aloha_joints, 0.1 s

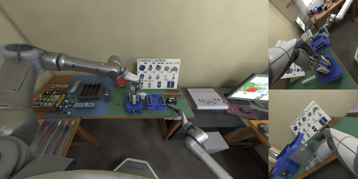R joints -8 40 -32 109 12 1 100, 517 -188 73, 29 94 -19, 95 -30 -1, 104, tips 9 -11 133, 25 111 135, 7 113 135, -11 113 132. L joints 81 59 -86 120 87 -38 -1, 564 71 219, 0 0 -100, -21 98 0, 17, tips 15 -32 134, 26 -67 133, 7 -63 133, -11 -44 65. Torso joints 783. Base. Head 8 46. Camera 128 10 681, 69 10 -72, 14 -99 0
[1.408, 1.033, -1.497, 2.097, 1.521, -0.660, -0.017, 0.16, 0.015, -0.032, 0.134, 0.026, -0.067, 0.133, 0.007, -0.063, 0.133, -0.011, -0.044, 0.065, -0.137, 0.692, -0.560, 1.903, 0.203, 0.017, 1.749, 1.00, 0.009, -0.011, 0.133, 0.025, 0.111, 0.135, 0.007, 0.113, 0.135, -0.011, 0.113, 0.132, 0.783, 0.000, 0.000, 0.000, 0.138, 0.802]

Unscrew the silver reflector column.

[1.284, 1.034, -1.482, 2.198, 0.972, -0.760, 0.674, 0.02, 0.016, -0.046, 0.130, 0.025, -0.064, 0.134, 0.007, -0.062, 0.133, -0.011, -0.045, 0.062, -0.134, 0.693, -0.559, 1.905, 0.204, 0.012, 1.751, 1.00, 0.009, -0.011, 0.133, 0.025, 0.113, 0.135, 0.007, 0.112, 0.135, -0.011, 0.113, 0.131, 0.782, 0.000, 0.000, 0.000, 0.138, 0.802]
